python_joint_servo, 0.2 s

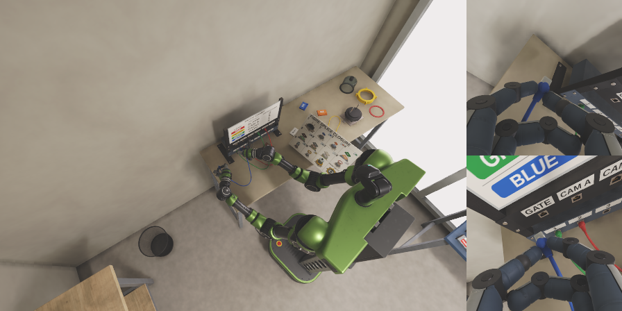R joints -22 23 96 16 -51 124, 726 19 1049, 69 -3 -72, -37 -87 -32, 0, tips 0 -11 146, 12 12 147, -12 -22 98. L joints 11 18 91 -109 66 -101, 736 197 1022, 74 -27 -62, 12 -85 51, 0, tips 0 6 144, 12 -16 146, -12 22 97. Torso joints 648. Base. Camera 141 541 2552, 36 -27 -89, -68 -73 -5
right.servo_j([-0.381, 0.394, 1.677, 0.279, -0.884, 2.164])
right.gripper.move(0.000)
right.move_thumb(0.000, -0.011, 0.146)
right.move_index(0.012, 0.012, 0.147)
right.move_middle(-0.012, -0.022, 0.098)
left.servo_j([0.197, 0.322, 1.594, -1.907, 1.156, -1.769])
left.gripper.move(0.000)
left.move_thumb(0.000, 0.006, 0.144)
left.move_index(0.012, -0.016, 0.146)
left.move_middle(-0.012, 0.022, 0.097)
torso.move(0.648)
base.move(0.000, 0.000, 0.000)

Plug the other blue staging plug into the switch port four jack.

right.servo_j([-0.355, 0.419, 1.590, 0.338, -0.862, 2.128])
right.move_thumb(0.000, -0.001, 0.142)
right.move_index(0.012, -0.005, 0.140)
right.move_middle(-0.012, -0.022, 0.097)
left.servo_j([0.202, 0.389, 1.557, -1.990, 1.296, -1.786])
left.move_thumb(0.000, -0.009, 0.136)
left.move_index(0.012, 0.006, 0.137)
